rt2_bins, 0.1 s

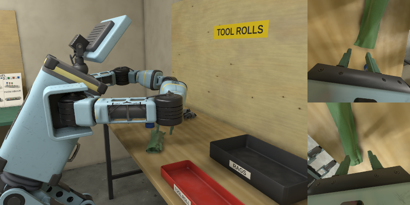R 486 -121 85, -13 13 -98, 88 -45 -17, 54. L 571 56 79, -18 0 -98, -87 47 16, 43. Base. Camera 11 -1136 501, 37 90 -24, 92 -39 -2

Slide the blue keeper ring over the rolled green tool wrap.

0 127 135 130 129 122 128 122 128 137 130 122 127 129 149 128 128 128
